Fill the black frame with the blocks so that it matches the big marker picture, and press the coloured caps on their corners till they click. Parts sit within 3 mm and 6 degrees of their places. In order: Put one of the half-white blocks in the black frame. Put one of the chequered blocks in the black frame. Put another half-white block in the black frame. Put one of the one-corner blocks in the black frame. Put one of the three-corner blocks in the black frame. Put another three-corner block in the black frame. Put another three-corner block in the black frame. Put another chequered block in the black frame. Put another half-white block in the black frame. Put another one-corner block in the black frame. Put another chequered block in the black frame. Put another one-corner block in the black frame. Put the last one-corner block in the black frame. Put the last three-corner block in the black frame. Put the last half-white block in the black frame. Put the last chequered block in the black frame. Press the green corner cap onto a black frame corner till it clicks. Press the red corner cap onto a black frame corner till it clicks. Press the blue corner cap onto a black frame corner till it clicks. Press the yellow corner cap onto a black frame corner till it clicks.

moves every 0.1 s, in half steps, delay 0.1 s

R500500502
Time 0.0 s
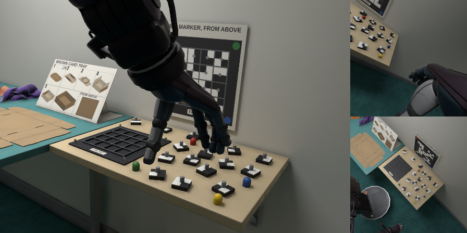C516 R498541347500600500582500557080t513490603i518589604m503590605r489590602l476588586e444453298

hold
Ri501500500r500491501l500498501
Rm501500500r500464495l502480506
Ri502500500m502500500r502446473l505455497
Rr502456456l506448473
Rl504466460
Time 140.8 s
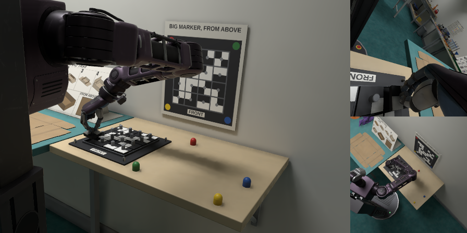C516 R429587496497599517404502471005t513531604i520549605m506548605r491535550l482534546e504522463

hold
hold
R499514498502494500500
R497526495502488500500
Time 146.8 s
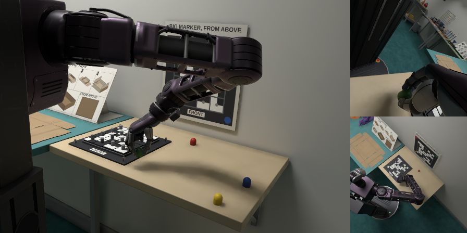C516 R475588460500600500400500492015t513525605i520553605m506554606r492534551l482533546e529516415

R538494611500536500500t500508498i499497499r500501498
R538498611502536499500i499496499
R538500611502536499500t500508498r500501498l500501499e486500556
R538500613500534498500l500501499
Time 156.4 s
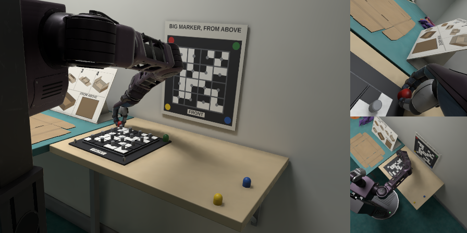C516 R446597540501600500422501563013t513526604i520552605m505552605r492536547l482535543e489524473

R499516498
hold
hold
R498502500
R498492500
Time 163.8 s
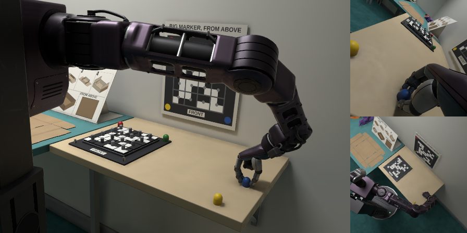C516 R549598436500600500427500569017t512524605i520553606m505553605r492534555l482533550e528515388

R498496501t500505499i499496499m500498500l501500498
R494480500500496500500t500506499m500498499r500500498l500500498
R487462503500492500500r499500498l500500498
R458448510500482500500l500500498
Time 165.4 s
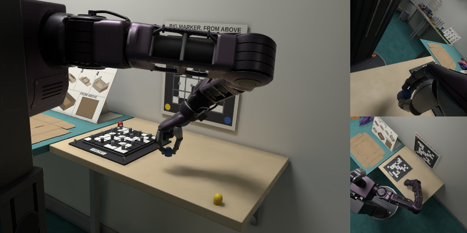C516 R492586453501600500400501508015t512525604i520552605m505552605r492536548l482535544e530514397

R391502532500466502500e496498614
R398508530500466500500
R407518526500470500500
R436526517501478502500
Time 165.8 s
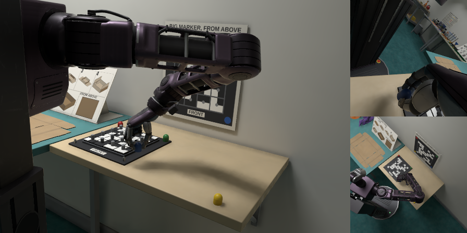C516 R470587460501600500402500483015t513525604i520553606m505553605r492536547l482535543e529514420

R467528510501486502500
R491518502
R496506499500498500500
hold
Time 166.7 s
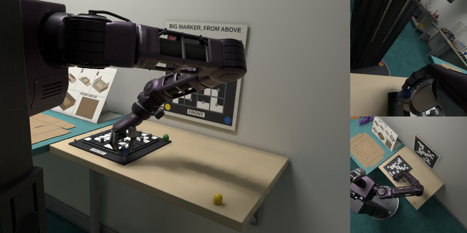C516 R461592462500600500404500471015t513525604i520553606m505553605r492536547l482535543e525518432

R502510500497500503500t502522491i498487495m499490495
R500514500t502523491i497486495m500489495
R498516500
R498518500
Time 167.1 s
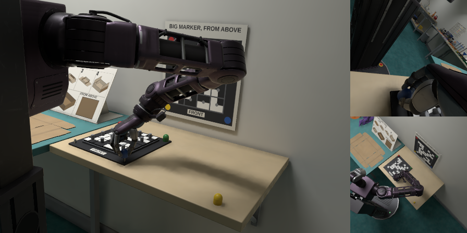C516 R462594463498600499404498471012t512527604i520552605m504552605r492536547l482535543e525519432

R498518500
R498516500
R498514500
R498516500
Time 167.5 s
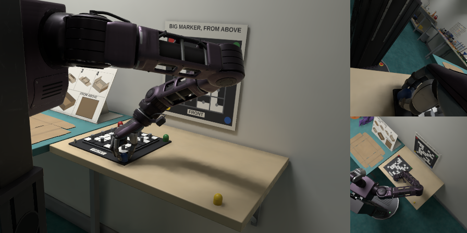C516 R461597463498600499404498471013t512527604i520552605m506552605r492536547l482535543e525521433

hold
R500514500
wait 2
R500502500
R500494500
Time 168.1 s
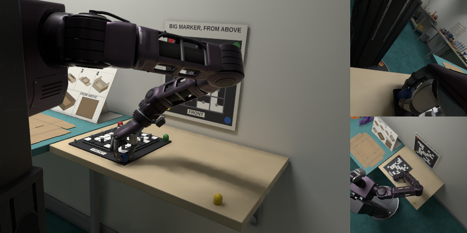C516 R461597462498600499404498471013t512526604i520551605m505552604r492536547l482535543e524521433

R500492500
hold
hold
R498498500t502518494i498490497m499491496
Rt501506498i499497499m500497499e499494504
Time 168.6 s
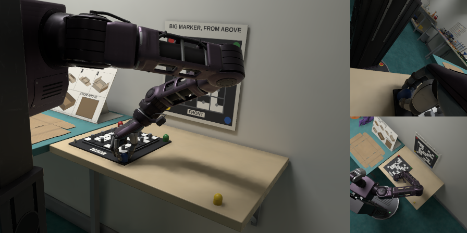C516 R461597462498600498404498471013t512526604i520552605m506552605r492536547l482535543e525521432

Rt500499500i500501500m500501500
Rt500497500i500503500m500503500
R498496500t500495500i500505500m500505500
R498492500t501491500i500510500m500511500r500500501l500500502
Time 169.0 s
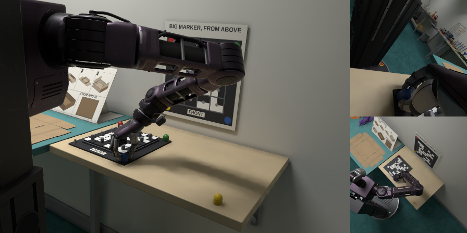C516 R461596462498600499404498471018t512524604i520555606m505554605r492536547l482535543e525520433

R500478498500502500500m500509500r500498506l500499503
R508462492500504500500t501496500i500504500m500504500l501498505
R534454471500508500500r500499503l500499503
R560456451500514498500r500500502l500500503
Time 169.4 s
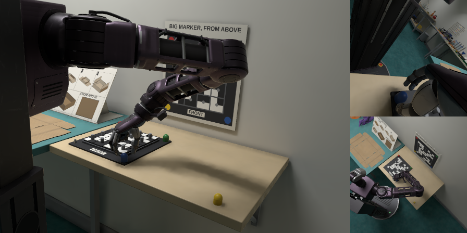C516 R463591461498600499404498473034t513516604i520563606m505563605r492534553l482533547e526518430

R578470437500516498500r500500502l500500501
R585486431500516500500l500500501
R585496431500516500500r500500502l501499502
R587500431499516498500
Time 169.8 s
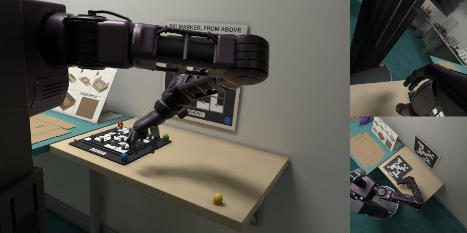C516 R480585449498600500401498484033t513516604i520562606m505562605r492534554l482533548e530515406

R587502431499516498500
R590502430499516498500
R590502430499516498500e468498405
R590502430498516500500e469496420
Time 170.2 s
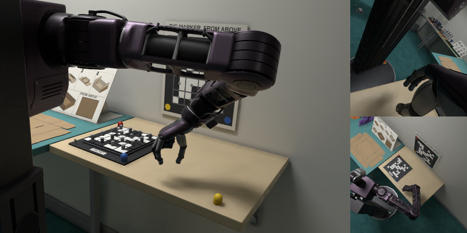C516 R498585434499600500400499496033t513516604i520562606m505562605r492534555l482532550e526513382

R589502432500516500500e474484440
R589502432499516498500
R584508435499516498500
R577516441499516498500
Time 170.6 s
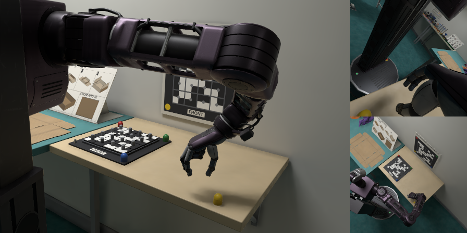C516 R516586420499600501400499508033t513516604i520562606m505562605r492534556l482532550e520511368

R553524460499512498500
R528526480499506498500
R509518496
hold
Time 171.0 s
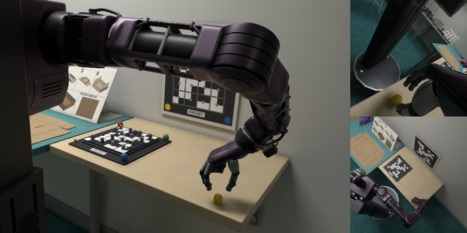C516 R526591412499600501401499515033t513516604i520562606m505562605r492534556l482532550e519511366

R500502502
hold
R498502501t500501500i500498500
R498516501i500499499m500499500
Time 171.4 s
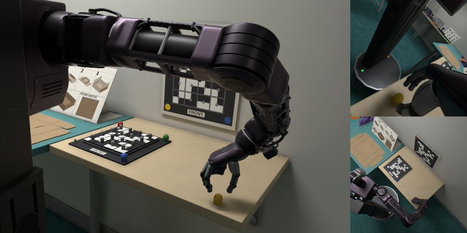C516 R526591412500600501401500515033t513516604i520562606m505562605r492534556l482532550e519511367

R497532503i500498499e515498524
R499534504t500505499i499497499m500498499r500500499l500500499e515496529
R500526502t500502500i500499500m500498500r499500500l500501500
R498514501t500504499
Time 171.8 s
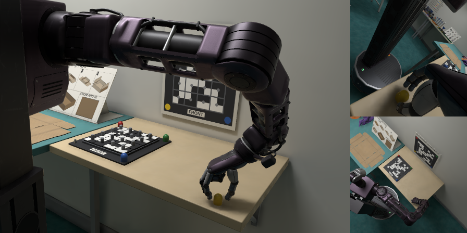C516 R526597413500600500401500515028t513519604i520559605m505561605r492534555l482532550e522510370

Rt500507499i500497500m500496500r500500498l500500498
Rt500501500i500500501m500499500r501500500l500499500
Rt500504500i500497500m500498500r500500499l500500499
Rt500501501i500496500m500496500r500500501l500500501
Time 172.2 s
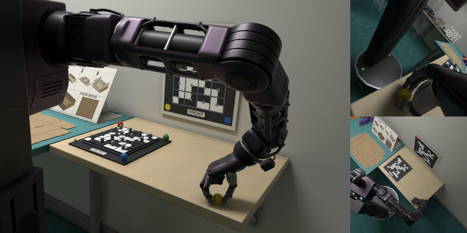C516 R526598413500600500401500515022t513523604i520558605m505558605r492534554l482532549e522511371

Ri500494500
Rt500502500m500496500r500500501
Rt500499500i500495500m500495500
Ri500499500m500499500
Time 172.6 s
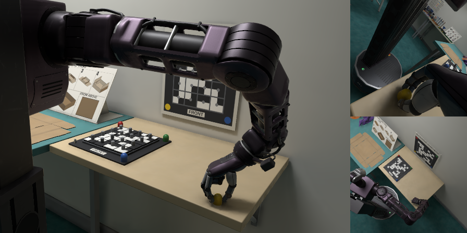C516 R526598413500600501401500515017t513524604i520553606m505554605r492534555l482533550e522511371

Rt500505499i499498499m500499499
Rt501512497i499497498m500499498r500500497l501500498
R498496501m500498499
R495480503t501509498i500496499m500497499
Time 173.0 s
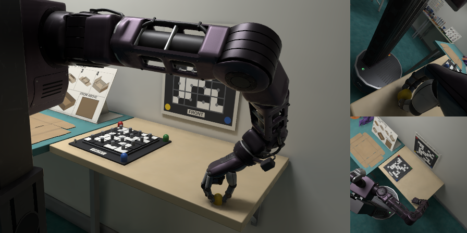C516 R526598413500600501401500515015t513525604i520553605m505554605r492534554l482533549e522511371

R490462508500502500500t500507498i499495499m500496499r500500498l501500498
R467448525500506500500r500500498
R440446543500508500500r500500498l500500498
R420460556500508500500
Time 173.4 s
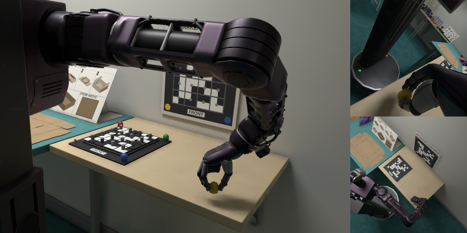C516 R522590416500600501402500517015t513526604i520553605m506554605r492534551l483533546e520509368

R412478562500508500500r500500498l500500498
R409492568500508502500
R409498568500508502500
R406500569500508502500t501508498r500501498l500501499
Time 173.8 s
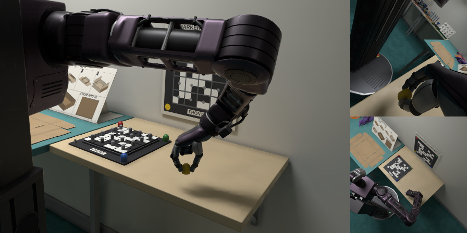C516 R504586429500600500403500523015t513525604i519552605m506554605r492534550l482533545e521508369

R404500569502508500500
R404500569502508500500
R407500567502508500500
R406500569500508502500
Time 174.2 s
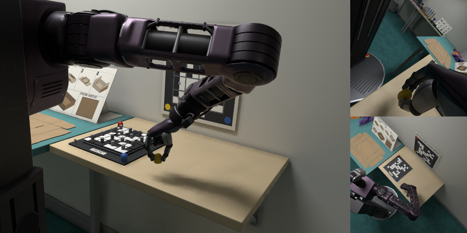C516 R485586442501600500404501528015t513525604i520552605m506554605r492534548l482534544e526510381

R407500567500508502500r499501499l500501499
R407500567502508500500
R405500567502508500500e501526618
R405500567502508500500
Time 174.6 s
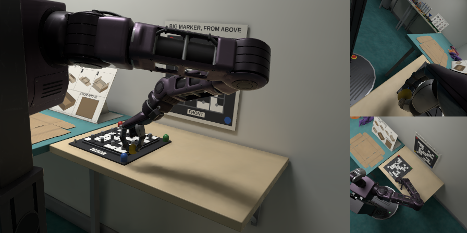C516 R466586456500600500406500534015t513525604i519552605m506554605r491535547l482535543e530516402

R407500567502506500500
R407502565500508500500
R407502565500508500500
R407500567502508500500
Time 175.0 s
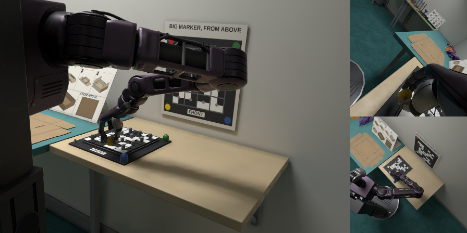C516 R448586470500600500408500539015t513525604i519552605m506554605r491535547l482535543e526522428

R405500567502508500500
R407502567502508500500e430526598
R407504567502508500500
R412510562502508499500
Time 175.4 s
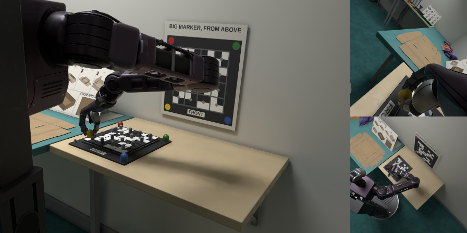C516 R429586483500600500410500543015t513525604i519552605m506554605r491535547l482535543e514529450

R420520556500508498500
R447528538
R475530518502504500500
R493522504
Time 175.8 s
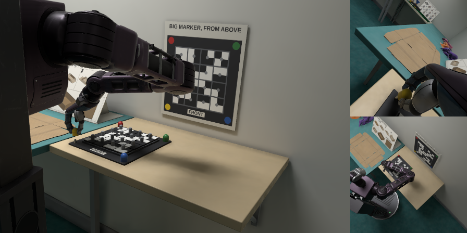C516 R415590493500600500412501547015t513525604i519552605m506554605r491535547l482535543e499534463

hold
hold
hold
hold
hold
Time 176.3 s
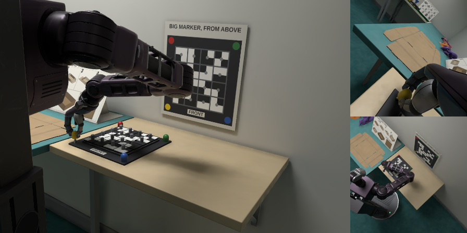C516 R415592494500600501412500548015t513525604i519552605m506554605r491535547l482535543e498537463

R499500498
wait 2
R498500500
hold
R498502500498500500500t501510498i500495499m499495498r500501500
R498504501492500498500t502517494i499491497m499491496l500500501
R496508501488500497500t503521492i499489496m499489495
R496512501490500498500t503521492
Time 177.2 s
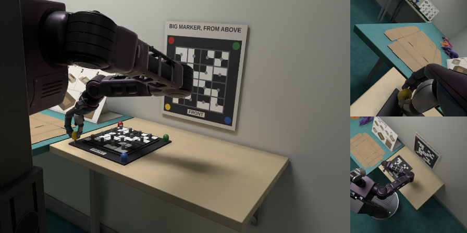C516 R415593493500600498412501548014t513526604i520552605m505554605r491536547l482535543e498536463

R496514501t502521492i498488496m500489496l500500499
R498516500
R498518500
R498518500
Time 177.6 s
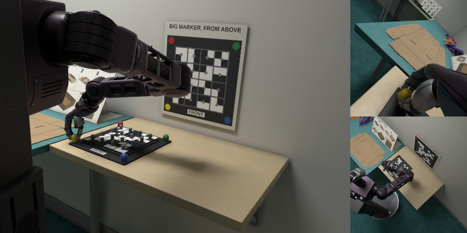C516 R415596493501600494412504548013t513526604i521551605m505553605r491536547l481535543e496537464

R498516500
R498518500
R498518500
R500518500t502523491i498491497m500492497
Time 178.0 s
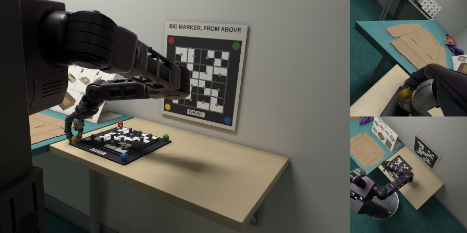C516 R414597493501600494412503548013t513525604i520550605m505551604r491536547l481535542e496538463

hold
R500516500
hold
R500514500
R500504500
R500494500
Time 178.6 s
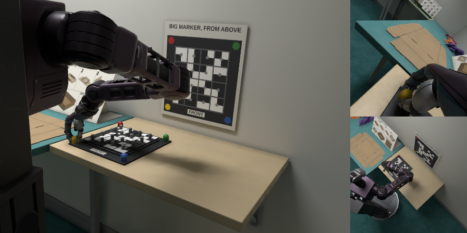C516 R414598493501600495412503548013t513525604i520549605m505551603r491536547l481535542e496539463

R500494500i498490496m499491497
hold
hold
R498498500t501512496i499494498m500495498
R498500501t500499500i500499500m501500500
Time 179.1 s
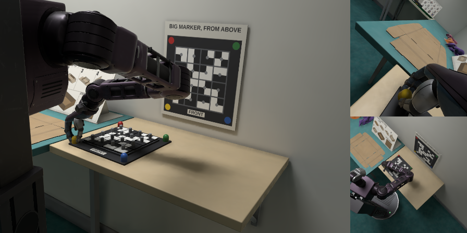C516 R415597493501600494412504548013t513525604i520550605m504552604r491536547l481535542e496538463

Rt500498500i500502500m501502500
R498498500t500496500i500504500m501505500
Rt500492500i500511500m500510500r500500501l500500501
R498494500i500511500m500510501r500500503l501499504
R498476500t500495500i499507500m500505501r500499504
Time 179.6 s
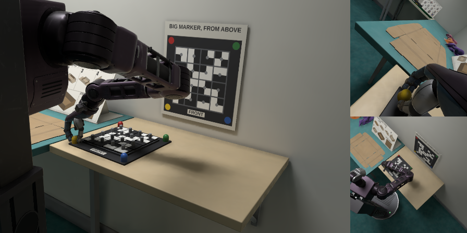C516 R414597493501600494412504548023t513520604i520555605m505557604r491536547l481535543e496538463

R500454498t500499500r500498506l501499505
R510426494l500499503e519452505
R524408487t500495500i500505500m500505500l500499503e533436498
R549408477t500492500i500508500m500509500r500500502
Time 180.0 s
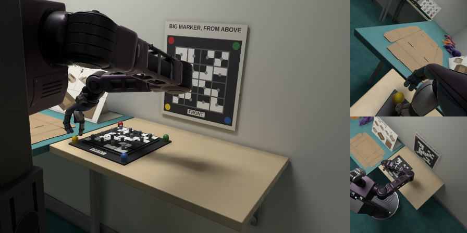C516 R415588493501600494412504548033t513516604i520562605m505562605r491534553l482533548e498533464

R570424466
R589446458r500500501
R598462454i500502500
R601478451
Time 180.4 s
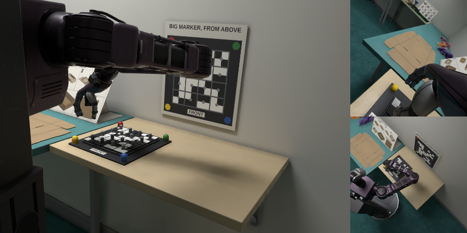C516 R429572487501600495412504548048t513509604i520570605m505570605r492534555l482533550e511521455

R605488452
R603496452
R605500452
R605502452
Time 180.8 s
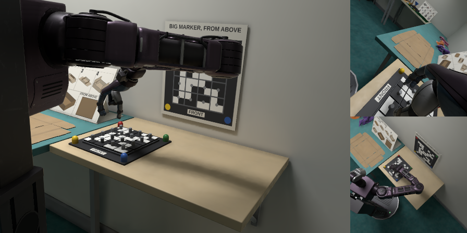C516 R451569478501600495412503548050t513508604i520571605m505571605r492534555l482533550e525517432

R607502453
R605500452
R596500456
R574500467
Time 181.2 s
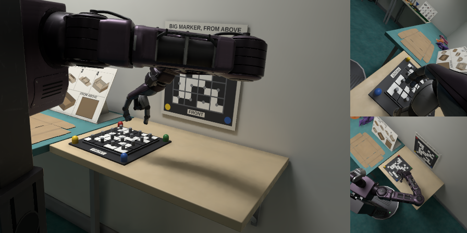C516 R472569468501600495412503548050t513508604i520571605m505571605r492534555l482533550e530514407

R549502479
R523500491
hold
hold
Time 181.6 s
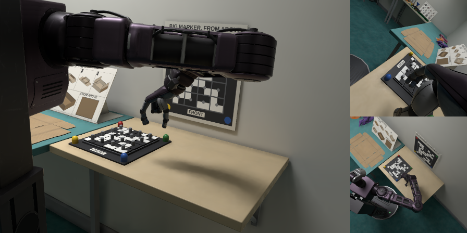C516 R484569463501600494412504548050t513508604i520571605m505571605r492534555l482533550e530512396

hold
R498500500
hold
hold
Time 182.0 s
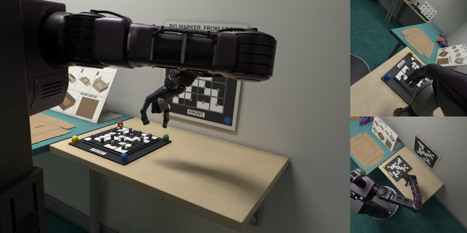C516 R484569463501600494412504548050t513508604i520571605m505571605r492534555l482533550e530512396

hold
hold
hold
hold
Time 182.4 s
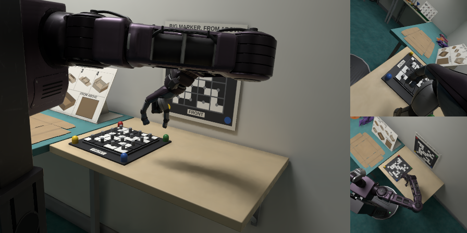C516 R484569462501600494412504548050t513508604i520571605m505571605r492534555l482533550e530512396

done
